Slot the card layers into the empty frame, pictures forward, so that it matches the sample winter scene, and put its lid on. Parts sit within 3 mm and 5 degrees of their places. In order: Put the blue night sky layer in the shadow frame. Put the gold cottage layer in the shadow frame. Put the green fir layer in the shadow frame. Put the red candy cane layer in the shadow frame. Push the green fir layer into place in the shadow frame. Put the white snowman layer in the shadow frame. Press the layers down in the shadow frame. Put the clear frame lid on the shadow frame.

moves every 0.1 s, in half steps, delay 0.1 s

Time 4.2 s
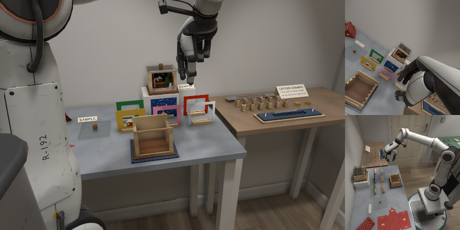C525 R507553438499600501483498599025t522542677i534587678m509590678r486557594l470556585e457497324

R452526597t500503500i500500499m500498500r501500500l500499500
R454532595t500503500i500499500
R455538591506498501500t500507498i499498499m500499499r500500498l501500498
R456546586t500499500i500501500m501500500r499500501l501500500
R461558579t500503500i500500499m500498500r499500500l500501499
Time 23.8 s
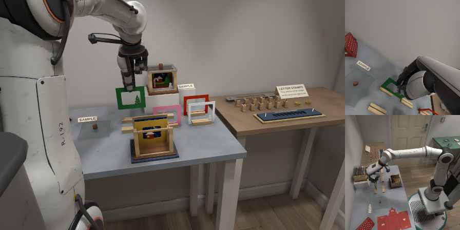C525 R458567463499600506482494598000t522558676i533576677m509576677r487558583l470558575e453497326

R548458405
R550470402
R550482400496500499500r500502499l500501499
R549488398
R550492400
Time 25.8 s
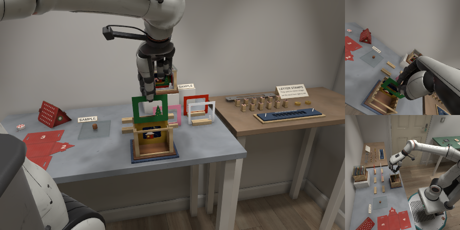C525 R480564420499600506479494598000t522558676i533576677m509576677r485561580l469560572e439499297

R500524500
R502522498
R502524498
R500530498
R500538500
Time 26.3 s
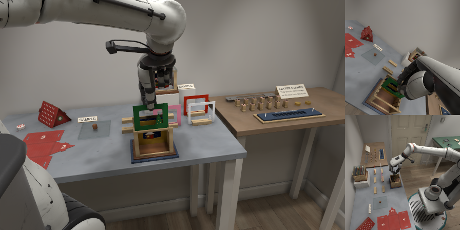C525 R480572420498600506479494598000t522558676i533576677m509576677r485561580l469560572e440499297

R500540500
R500540498
R500532498
R500524498
R500514500
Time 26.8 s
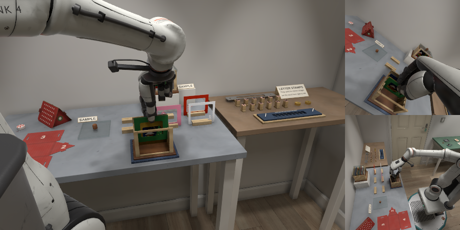C525 R480581420498600506479494598000t522558676i533576677m509576677r485561580l469560572e440498298

R500506500
hold
hold
R500500500t501505499i500498500m500497499
R500502500t500501500i500499500m500499500
Rt500499500i500501500m500501500
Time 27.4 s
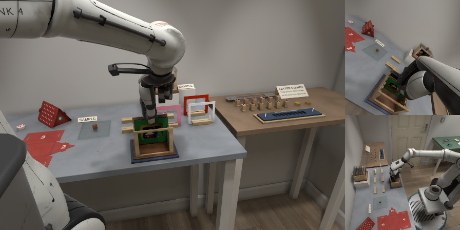C525 R480582420498600506479494598000t522557676i534577678m509576678r485561580l469560572e441498299

Rt500499500i500502500m500502500
Rt500498500i500503500m500503500
R500496500t500498500i500503500m500503500
R500486500t500492500i500508500m500508500r500497504l501497503
R502478502t500492500m500508500r501496505l500498504
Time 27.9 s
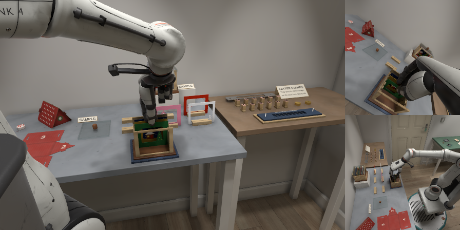C525 R480581420498600506479494598007t522553676i534582678m509581678r485560581l469559573e440498298

R508468511t500493500r500498509l501497508
R517466525r500500506l500500505
R535474554r500500504l501500503
R550490578r500500503l501500502
R559498590500502500500r500500503l501500502
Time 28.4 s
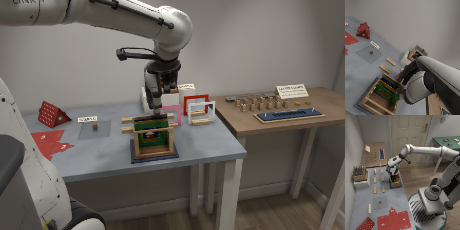C525 R487575431498600505479494598019t522546676i534587678m509587678r486558590l469556581e447496309

R561500594r500500503l500500502
R561500594r500500503l500500502
R562500596502502498500r500499502
R561500594
R559500592504502499500l501499501
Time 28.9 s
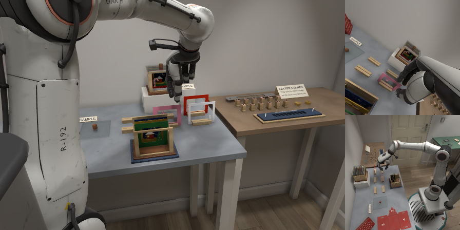C525 R503575456498600504480496598019t522546676i534587678m509587678r486557594l469556584e463499335

R561502594
R559506592504502497500
R559512590
R553518583504502499500
R538524558
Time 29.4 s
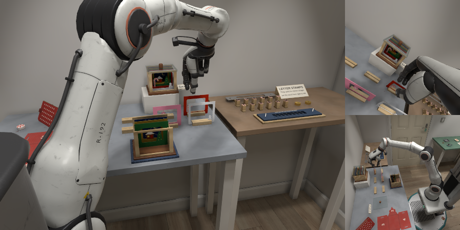C525 R519578481498600504481496598019t522546676i534587678m509587678r486557594l470555584e478512359

R520524531
R506512511504502497500
R500502502
hold
hold
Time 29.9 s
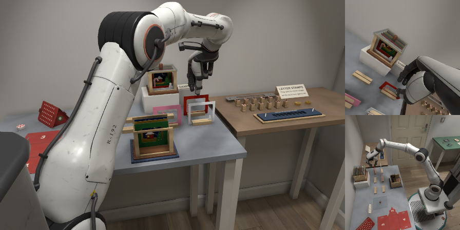C525 R522581486499600505482495598019t522546676i534587678m509587678r486557594l470555584e480516363

hold
hold
R497496496
hold
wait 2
R499508496t500504500i500496500m500495500
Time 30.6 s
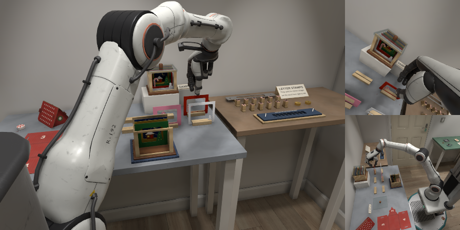C525 R522581486499600505482495598019t522546676i534587678m509587678r486557594l470555584e480515363

R499520496
R499524496500498502500t500504500i500496500m500495500
R497520496t500504500i500496500m500495500
R498512498500500500500i500496500m500495500
R498502498t499504500i500496500m500495500
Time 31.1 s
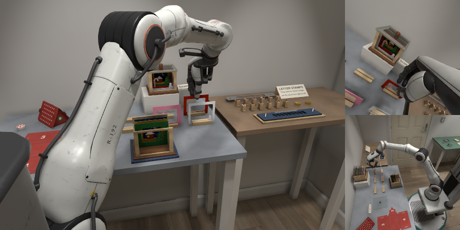C525 R521587486498600505482495598006t522552676i534580678m509579678r486557594l470555584e480516363

R500498498t499504500i500496500m500495500
Rt500504500i500495500m500496500
Rt500504500i500495500
Rt500503499i499499500m500498499r500500499
R500492498t501508497i499499498m500496497r500500496l500501497
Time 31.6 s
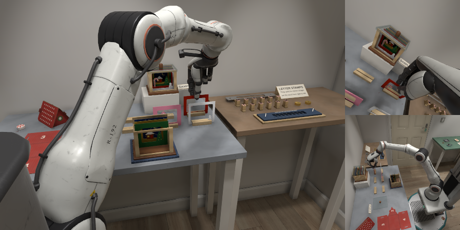C525 R522587486499600505482495598000t521555677i534575678m509575678r486557594l470555584e480516363

R500484498t501512496i499497498m499494497l501500496
R497462496r500500496l501501496
R494442491i499495498r500500496l501501496
R484424473m500494497r500500496
R473416454r500501496l500501497
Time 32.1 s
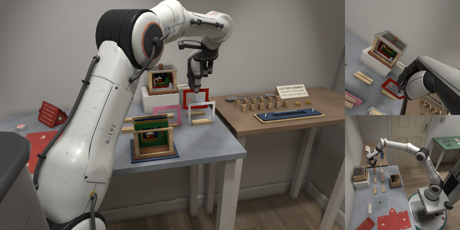C525 R520576483499600505482495598000t521557676i533576677m509575678r486557587l470557578e479513360

R458424433r500501496l500501497
R451442418
R445460409m499494497r499501496l500501497
R443470407
R442478405
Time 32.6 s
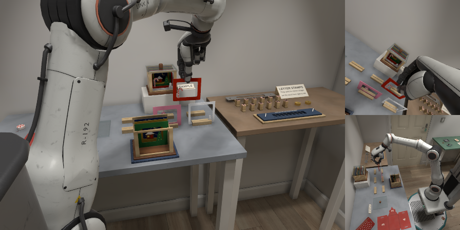C525 R508561462499600506482494598000t521557676i533576677m509575678r486558581l469559574e465500339

R442484405i499495499r500502498l500501498
R442490403
R442494405
R442496403r499502499
R442498403
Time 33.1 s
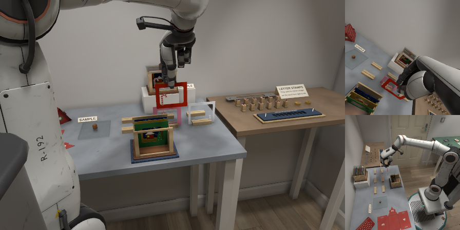C525 R492559436499600507482493598000t521557676i534575678m509574678r486560579l469560572e449496313

R445500409494498501500
R446502413
R459502435
R473500456
R488500480
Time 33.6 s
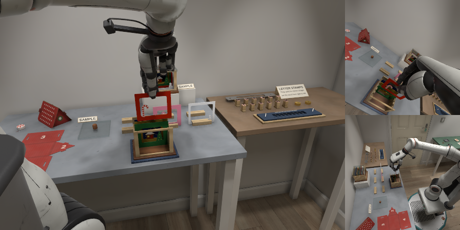C525 R481559417499600505482495598000t521557676i534575678m509574678r485561579l469560572e438499295

hold
hold
hold
hold
hold
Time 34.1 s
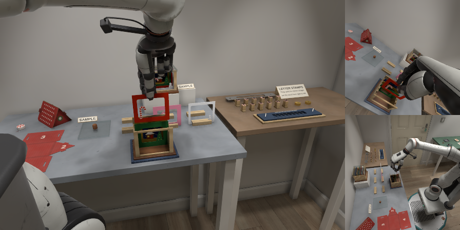C525 R480559416499600504481496598000t521557676i534575678m509574678r485561579l469560572e438499295

hold
R502502502
hold
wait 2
R500506500502498502500
R500516500504496501500
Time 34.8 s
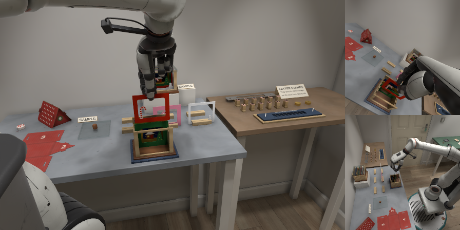C525 R480559416499600504481496598000t521557676i534575678m509574678r485561579l469560572e438499295

R500524500504496501500
R500528500504496501500
R500528500
R500526498
R500522498
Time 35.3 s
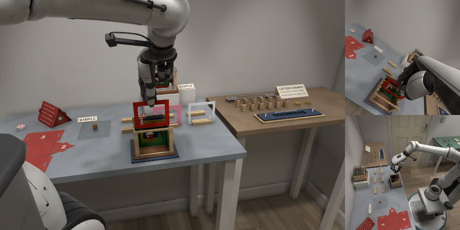C525 R480566417498600507478492597000t521557676i534575678m509574678r485561579l469560572e437499295

R500522500
R500528500
R500536500
R500540500
R500542500
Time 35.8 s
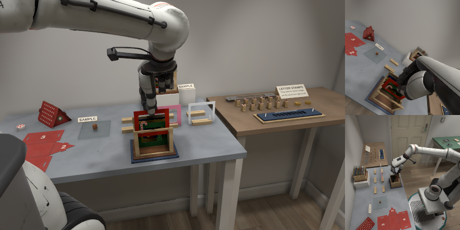C525 R480575417497600507478492597000t521557676i534575678m509574678r485561579l469560572e438499296

R500534500
R500526498
R502514500
R502506500
R500502500
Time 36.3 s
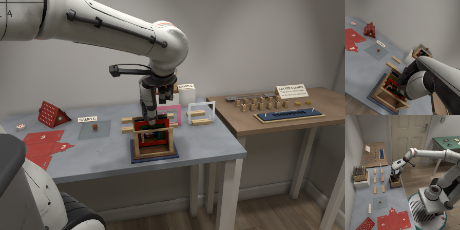C525 R480582417497600507478492597000t521557676i534575678m509574678r485561579l469560572e439499297

hold
hold
hold
R500500500t500505498i499498499m500497499
R500502500t500501500i500499500m500499500
Rt500499500i500501500m500501500
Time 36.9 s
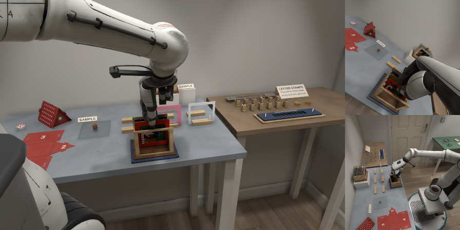C525 R480582417498600507478492597000t521556676i533576678m509575678r485561579l469560572e439499297

Rt500499500i500502500m500502500
R500498500t500498500i500503500m500503500
R500494500t500498500i500504500m500503500
R500486500t500492500i500510500m500509500r500498505l501498505
R502480502i500509500m500509500l500498504
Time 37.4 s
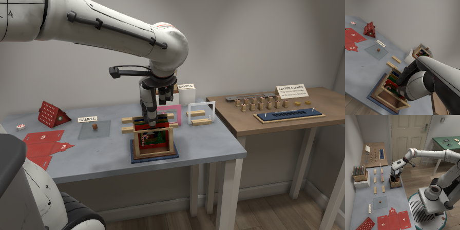C525 R480582417498600507478492597005t521553677i533579678m509579678r485561579l469560572e438499297

R510470508m500507500r500498510l501497508
R523464522r500498507l500499505
R544474546498502500500r500500505l500501504
R565490569t500499500r500500503l501500502
R575500581r500500503l501500502
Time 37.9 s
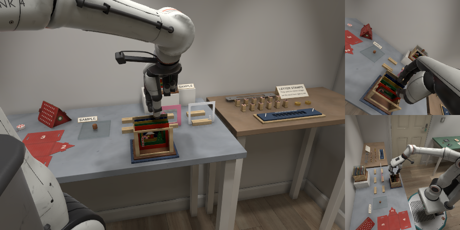C525 R487574424498600506479493598019t521546677i533587678m509587678r486558590l469557581e445496307

R577500581500502498500
R577500581r500499502l500499502
R578500582502502498500
R578502582502504498500l501499501
R577504581l501500501
